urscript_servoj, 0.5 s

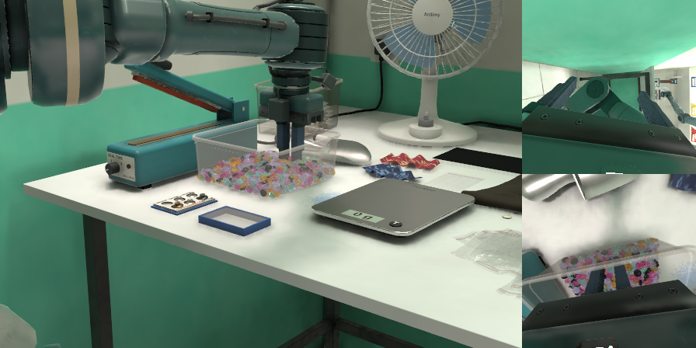R joints 66 74 -71 58 -93 82 43, 428 -628 776, 1 0 -100, -87 -50 -1, 18. L joints -10 46 -102 46 64 95 58, 78 344 512, 80 -57 -18, -8 -41 91, 110. Torso joints 285. Base. Camera -788 -144 1125, 91 -32 -28, -33 -94 0
servoj([1.1465, 1.2875, -1.2403, 1.0051, -1.6241, 1.4341, 0.7494]) # right
rq_move(214) # right
servoj([-0.1742, 0.8025, -1.7875, 0.8001, 1.1113, 1.6654, 1.0045]) # left
rq_move(0) # left
set_torso([0.285])
set_base([0.000, 0.000, 0.0000])

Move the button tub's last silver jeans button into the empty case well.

servoj([1.1302, 1.2770, -1.2445, 0.9923, -1.6191, 1.4146, 0.7453]) # right
servoj([-0.1733, 0.8064, -1.7879, 0.8079, 1.1109, 1.6627, 1.0007]) # left
set_base([0.000, 0.000, 0.0001])
